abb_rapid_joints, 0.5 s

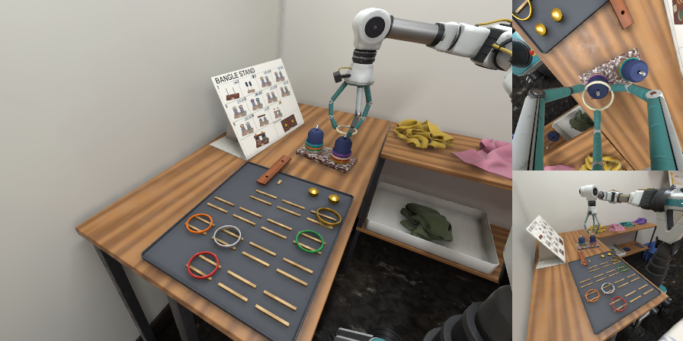R joints 111 88 -96 113 -87 97 -91, 409 -412 136, 0 0 -100, 44 -90 0, 60, tips 0 -36 199, 32 18 199, -32 18 199. Torso joints 252. Camera 270 389 485, 42 -71 -56, -85 -52 1
MoveAbsJ [110.9,88.4,-95.8,113.2,-87.0,96.9,-91.1], vmax, fine, tool0;
g_MoveTo 59.9;
Set_thumb [0.0,-35.9,198.9];
Set_index [31.5,18.4,199.3];
Set_middle [-31.9,18.0,199.1];
Set_torso [252.0];

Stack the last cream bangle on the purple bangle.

MoveAbsJ [104.3,89.0,-99.4,113.5,-91.3,87.6,-91.5], vmax, fine, tool0;
g_MoveTo 44.9;
Set_thumb [0.0,-26.3,197.3];
Set_index [18.6,10.9,196.7];
Set_middle [-18.6,9.5,196.1];
